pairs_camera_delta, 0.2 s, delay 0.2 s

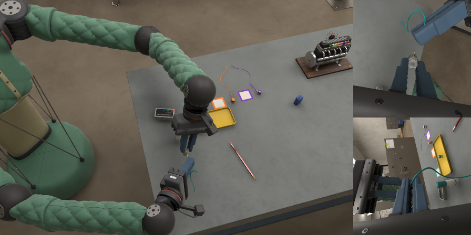R 41 139 943, 42 -61 67, 9 76 64, 5. L 30 94 971, -16 80 57, -93 7 -36, 14. Camera 1108, -3 -54 -84

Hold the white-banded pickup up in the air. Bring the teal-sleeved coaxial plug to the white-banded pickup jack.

R: position x=+0 y=-4 z=+6 rotation rx=+0.0 ry=-0.1 rz=+0.0 grip=-5 | L: position x=+1 y=+0 z=+0 rotation rx=+0.0 ry=+0.0 rz=+0.1 grip=-14
